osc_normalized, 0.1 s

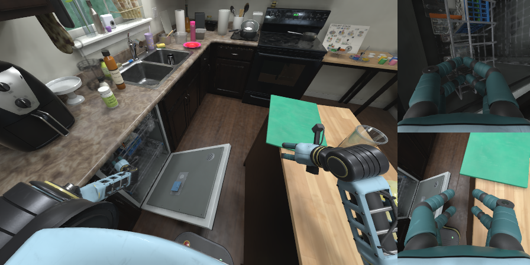R 512 -201 436, 63 13 -76, 20 -98 0, 30, tips 19 -23 131, 19 23 131, -19 23 131, -19 -23 131. L 346 627 120, 29 86 -42, -13 -40 -91, 0, tips 19 6 130, 19 -9 130, -19 -3 127, -19 12 131. Base. Head 20 49. Camera 127 26 864, 62 23 -75, 34 -94 0

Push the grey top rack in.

[-0.001, 0.003, 0.001, 0.000, 0.000, 0.000, 0.46, 0.000, 0.000, 0.000, 0.000, 0.000, 0.000, 0.000, 0.000, 0.000, 0.000, 0.000, 0.000, 0.001, -0.134, 0.002, -0.045, 0.016, 0.011, 0.21, 0.000, 0.052, -0.001, 0.000, -0.050, 0.000, 0.000, -0.055, -0.001, 0.000, 0.050, -0.001, 0.000, 0.002, 0.001, 0.000, 0.000]
